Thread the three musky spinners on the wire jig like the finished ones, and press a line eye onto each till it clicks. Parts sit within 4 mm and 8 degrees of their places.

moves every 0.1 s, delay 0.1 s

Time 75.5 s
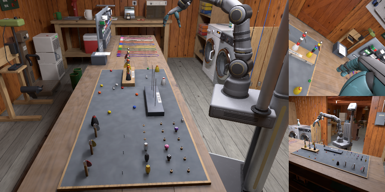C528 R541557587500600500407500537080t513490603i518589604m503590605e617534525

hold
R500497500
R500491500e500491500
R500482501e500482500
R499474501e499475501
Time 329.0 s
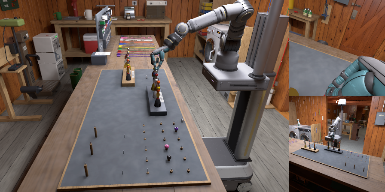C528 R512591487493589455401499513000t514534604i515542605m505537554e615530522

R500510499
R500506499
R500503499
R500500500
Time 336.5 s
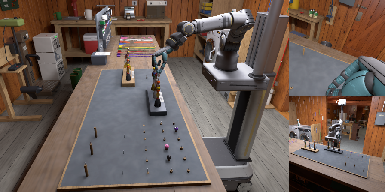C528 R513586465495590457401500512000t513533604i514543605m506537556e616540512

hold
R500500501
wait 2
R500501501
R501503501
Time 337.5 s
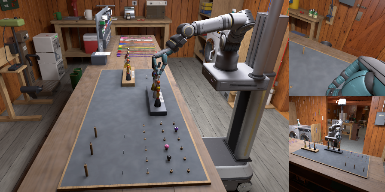C528 R513588465495590456401500512000t513532604i514543605m506537556e616541512

hold
hold
Rt502505499i500495499
hold
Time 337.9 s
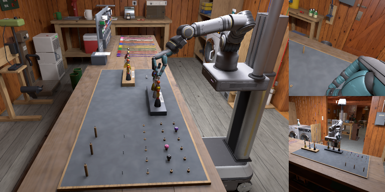C528 R513589465495590457401500512000t513532604i514543605m506537556e616541511

hold
hold
R500501500t502509497i501495498
R500503500t502515495i502489496
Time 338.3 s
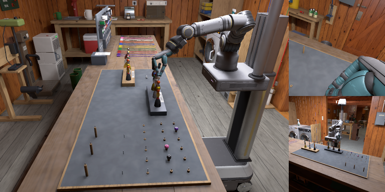C528 R513589465495590457401500512000t513532605i514542605m506537556e616541511

R500505500t502521491i503483492m500500499
R500507501t503521491m500500498
R500510500
R501513500t503518492i503482491m500500498
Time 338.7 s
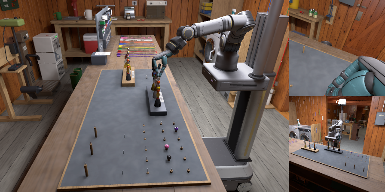C528 R513590465494590456401500512000t514534604i515542605m506537555e616542511

R500514500t502518492m500500498
R500515499
R500515499501500499500
R500513499
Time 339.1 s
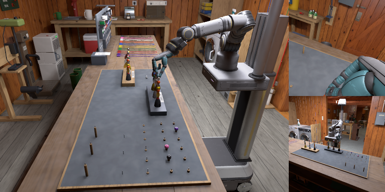C528 R513591465493589455401499512000t515534604i514542605m506537553e616542511

R500510499
R500506499
R500502499
R500499499
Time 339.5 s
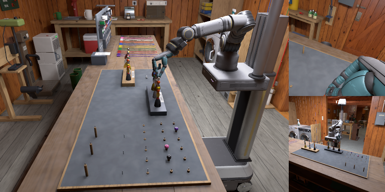C528 R513591465493589456401499513000t514534604i514542605m506537553e616542511

R500497500
R500496500
hold
hold
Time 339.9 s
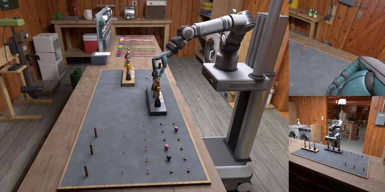C528 R514590465494590456401500512000t513534604i514543605m506537553e616542511

hold
R500498501t502509497i502490496
R500499501t501500500i500499500
Rt500499500i500501500
R500497501t500499500i499501500
R500492504t500498500i500501500
R500486508t500498500i499503500
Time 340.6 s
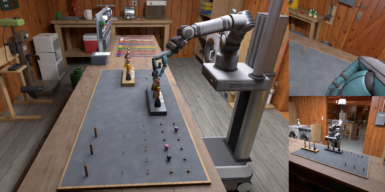C528 R514590465494590456401500512000t512532604i514544606m506537553e616541511

R500484515t501491500i499512499m500499503
R500484522t501493500m500500505
R498488532500499500500t500495500i499509499m500500505
R497491543500498500500m500500503e501479518
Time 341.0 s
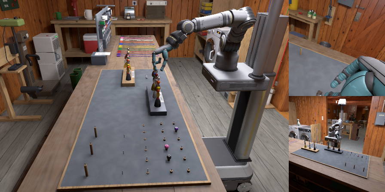C528 R514584470494590456401500512007t513525604i513552605m506537556e617538514

R495495553500496499500m500500502
R494498559500494499500m500500502
R493501563500493500500
R493504563500492500500m500500502e487477537
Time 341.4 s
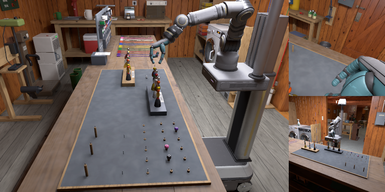C528 R512582486497590456400500508008t512524604i513554605m506537559e616529523

R493508562501491500500e484483533
R492512561501491500500m500500502e480489528
R491517560500490500500e476495523
R490522559500490500500
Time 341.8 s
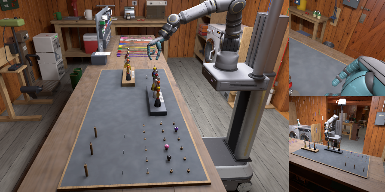C528 R510586512502590456400500496008t512524604i513554605m506537561e611522536

R489526557500490500500
R489529554501490500500
R489532553500491500500
R490534553500491500500
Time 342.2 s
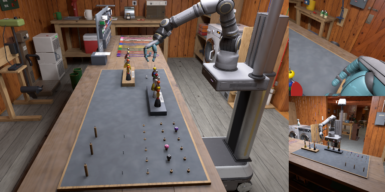C528 R506595532507590457401500483008t512524604i513554605m506537562e600523541

R491535552500492500500e459525511
R491536551500492500500
R492536547500493500500
R492534544500495500500
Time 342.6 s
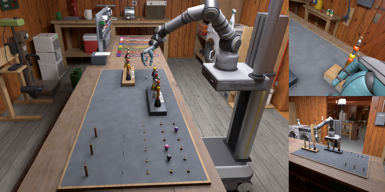C528 R503608550512590457404500473008t512524604i513554605m506537562e585532545

R494531536500497500500
R495526529
R497520519
R499514512
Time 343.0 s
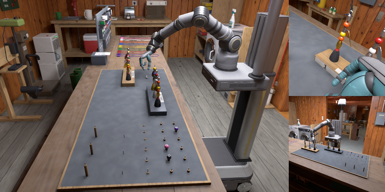C528 R501619562514590458405500469008t512524604i513554605m506537562e575541553

R499508506
hold
hold
hold
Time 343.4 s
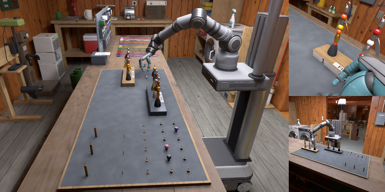C528 R501622565513590458405500469008t512524604i513554605m506537562e572543555

hold
hold
R501500500
R501500499
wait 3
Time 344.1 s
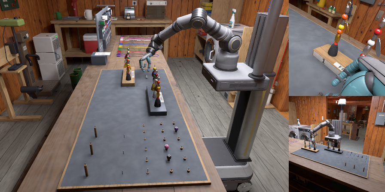C528 R501623565513590458405500469008t512524604i513554605m506537562e573543554

R501505498
R502511496e497506495
R502515494
R502515494
R502512495
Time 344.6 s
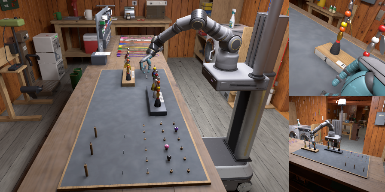C528 R501626564513590458405500469008t512524604i513554605m506537562e572544553

R501509497t500502500i500498500
R501506498t500504500i500496500
Rt500504500
R500501499t500504500i500496500
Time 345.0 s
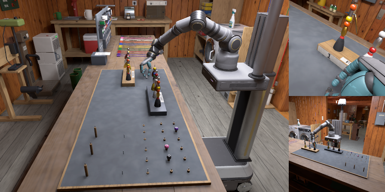C528 R502629562513590458405500469007t512525604i513554605m506537562e571546553

Rt500504500i500496500
R500500500t500504500i500496500
Rt500504500i500495500
Rt500504500i501495500
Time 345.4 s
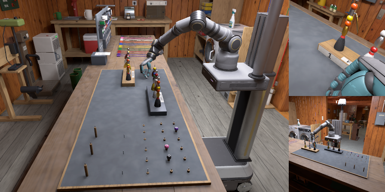C528 R502630562513590458405500469000t513530604i513548605m506537562e571546552

Rt500504500i501495500
Rt500504500
Rt500503499i500496499
Rt501504498i501495498m500500498
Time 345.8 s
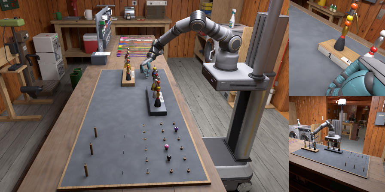C528 R502630562513590458405500469000t513533605i514545606m506537562e571546552

R500499500t501507498i501493498m500500497
R500495499
R501489497m500500497
R502481491i501493498
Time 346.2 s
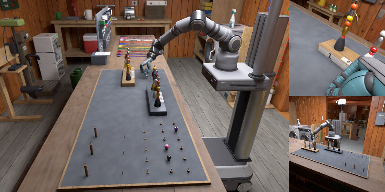C528 R502629562513590458405500469000t513534605i514544606m506537559e571546552

R503475484500501500500
R505468476500504500500
R506462468500507500500
R508457461500510500500e539468479
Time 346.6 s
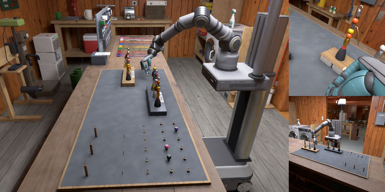C528 R503623558513590458405500470000t513533605i514544606m506537557e576539549

R508456457500512500500
R509456454500514500500
R509457453500514500500
R510458451500515500500
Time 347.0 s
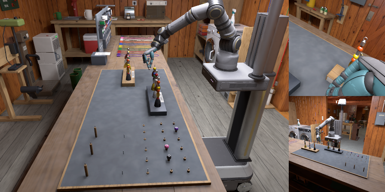C528 R505606541506590457401500485000t513533605i514544606m506537557e592527543

R510461450499515500500e543483493
R509466451499514500500
R508472453499512500500
R507479459500509500500
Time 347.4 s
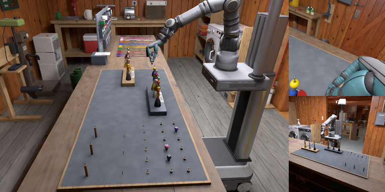C528 R509591523498590456400500504000t513533605i514544606m506537557e608520540

R506486467500506500500
R504495478
R501502489
R500504496
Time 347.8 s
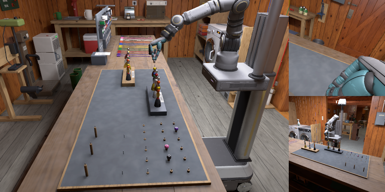C528 R511586510494590457401499513000t513533605i514544606m506537557e615521535

hold
hold
R500500501
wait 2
R500501501
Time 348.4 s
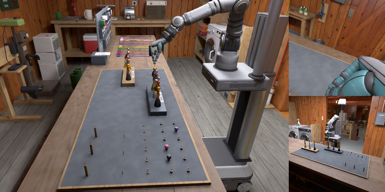C528 R511587509494590456401500512000t513533605i514544606m506537557e614521534

R501502502
R501503502
R500504502
R499505501
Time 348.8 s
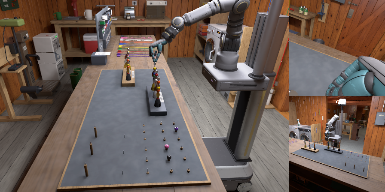C528 R512588509494590456401500512000t513533605i514544606m506537557e614521534

R499505501
R500504501
hold
R500500501
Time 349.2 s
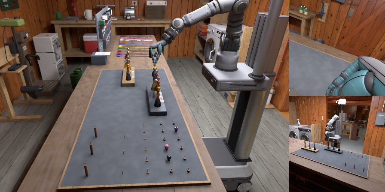C528 R512589509494590456401500512000t513533605i514544606m506537557e614521534

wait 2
R500501500t502512496i501490497m500500499
R500503500t503518492i503484493
R500505500t504522490i504481491m500500498
R500507500m500500498
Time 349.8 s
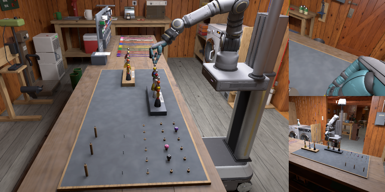C528 R512590509494590456401500512000t513534605i514543606m506537557e614521534

R500510500t503520491m500500498
R500512500m500500498
R500514500
R500514499t501519491i504480490m500501498
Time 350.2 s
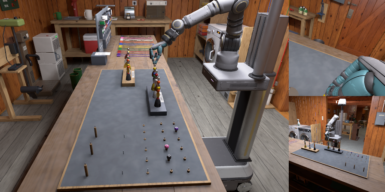C528 R512591509493589456401499513000t514535604i514544606m506537554e613521535

R501514498
R501513498
R501509498
R500505498
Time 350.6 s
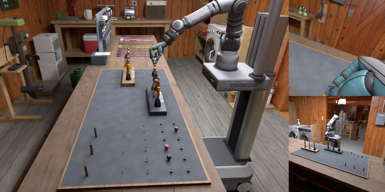C528 R512591509493589455401499513000t515535604i514543605m506538553e613521535

R500502498
R500499499
R500497499
R500496500e502501496
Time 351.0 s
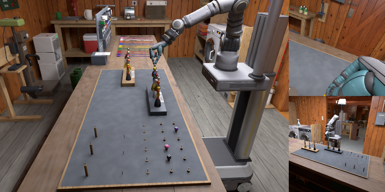C528 R512590509494590456401499512000t513535604i514543605m506538553e613521535

R500496500
hold
hold
hold
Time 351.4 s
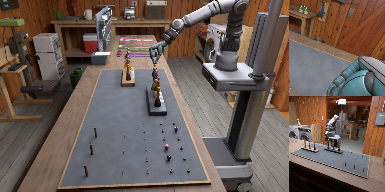C528 R512590509494590457401500512000t512535604i514544605m506538553e614522534

R500498501t502510497i502489496
R500499501t501500500i500500501
Rt500499500i500501500
R500497502t501499500i500501500
R500493504t501498500i500501500
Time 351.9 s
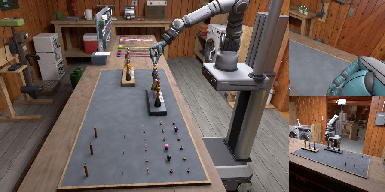C528 R512590509494590456401500512000t512533605i514545606m506538553e614522534

R501488507t500498500i499502500
R504484508t500491500i499509499m500499504
R507483508t500493500m500499503
R506488506i499507500m500499507e506491517
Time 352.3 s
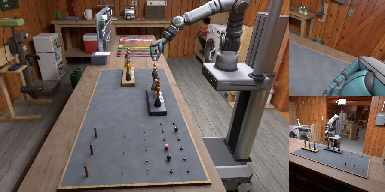C528 R512586510494590456401500512000t512531605i513548606m506538553e615520535

Rm500500504e500490524
R500498502e495491526
Rm499500502e494493524
Re494494521
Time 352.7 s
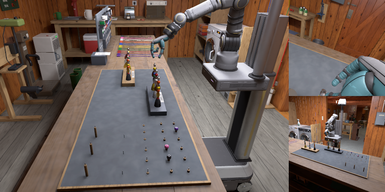C528 R514583512494590456401500513008t512525604i512555606m506537559e616517543

Rm500500502e495495519
Rm500500502e495497517
R504497501t500496500i500502500
R515489502t500491500i500508500e510494524
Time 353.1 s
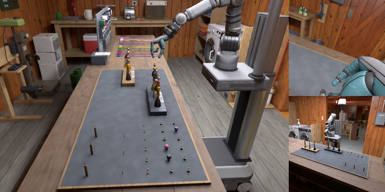C528 R514583512494590456401500513008t512525604i512555606m505537561e614515550

R527482502t500486500i500513500m500500501
R537478503t500486500i500514500
R539479503
R535481502
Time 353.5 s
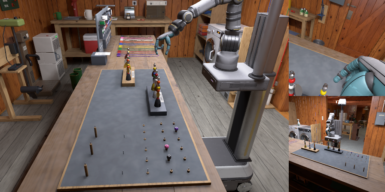C528 R522578512494590456401500512025t512514605i512566606m505537562e620513562

R529484502500500500500
R522488502t501499500
R515492502
R507496501
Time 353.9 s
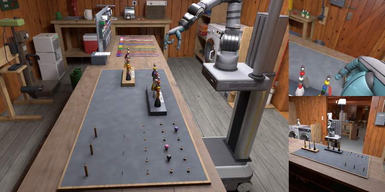C528 R534572512494590456401499512032t512508605i513571606m505537562e626513576

hold
hold
hold
hold
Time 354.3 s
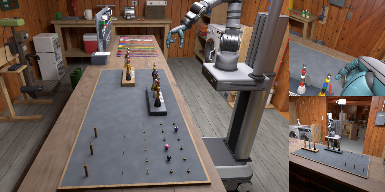C528 R536571513494590456401500512033t513508605i513571606m505537562e627514578

hold
hold
R499500501
hold
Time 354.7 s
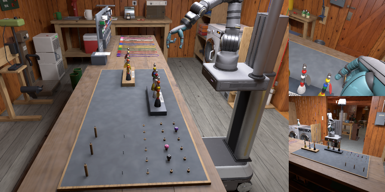C528 R536571513494590456401500512033t513508605i513571606m505537562e627514578

hold
hold
hold
hold
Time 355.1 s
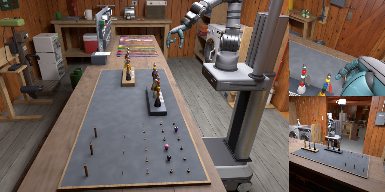C528 R536571513494590456401500512033t513508605i513571606m505537562e627514578

done
